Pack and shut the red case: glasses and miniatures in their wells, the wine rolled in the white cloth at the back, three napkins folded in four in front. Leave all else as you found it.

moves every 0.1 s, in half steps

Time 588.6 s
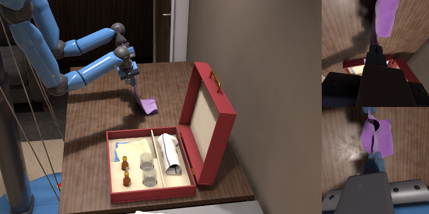C532 R471744699516587546594471521002e397707629 L468744724529592472596471504002e376709724

R451538491501492508500 L451538489507510508500
R451538491501490508500 L453538488507510508500
R453540490503490507500 L454540488507512508500
R453542490505490507500 L455542490508512510500
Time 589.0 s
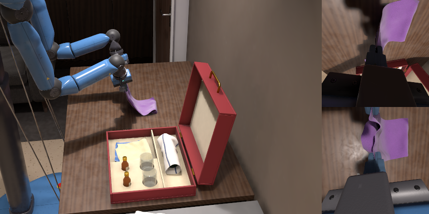C532 R461753697508587549593476527002e391709625 L457753721521595475597477494002e368711722

R453542490505490507500 L453542490508512510500
R453540490502490506500 L453540488507514508500
R453540490502490506500 L453540490507514508500
R456542491505488507500 L455542490508514510500
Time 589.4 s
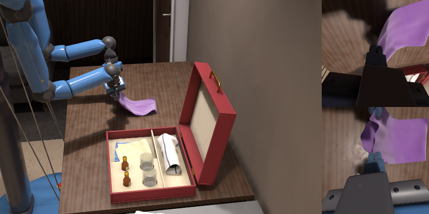C532 R451762695501586551592480533002e385711621 L447762719512597479597484483002e362711721

R458544491507488506500 L458544491510514509500
R460546490506490504500 L460546490510516509500
R462546491508490503500 L461546489510520509500
R461546494508488505500 L460546492512520508500
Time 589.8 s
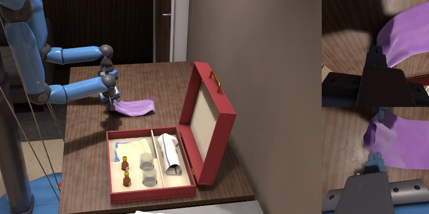C532 R442772693493583556590481540002e380711618 L438772717503599486595493469002e357712720

R463546493508488503500 L462546491512520508500
R463548493507490502500 L465546492512522508500
R465546492507490502500 L467546493511522506500
R474536493506492500500 L474538493510516503500
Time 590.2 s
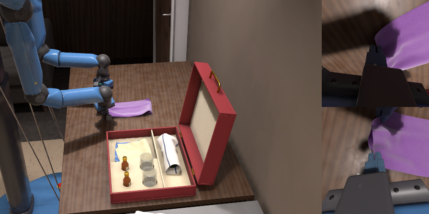C532 R434783692487579559586480546002e378711616 L431783715496600495589501454002e354712720

R483526496504496499500 L481526496507510502500
R491512499502498499500 L491512499503506501500
R496504500 L497502499
L500498500500500500500
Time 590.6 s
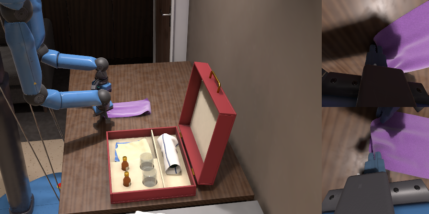C532 R432785692487579560586479547002e377711616 L429785715495600497587503451002e353711720

hold
hold
L496502501501500497506
L493502503503500497518
R500498500 L489504504504500494500
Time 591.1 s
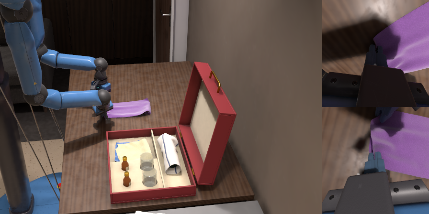C532 R432785692487579560586479547002e377711616 L428785715497600498587502451011e352711720

L486504508503500492521
L483504511
L482502509502500499510
L484498508500500500500
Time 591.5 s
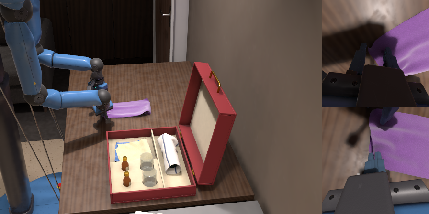C532 R432785692487579560586479547002e377711616 L425786717500600500587500451039e347711721

L486496508
L490492506
L494484502
L496480501
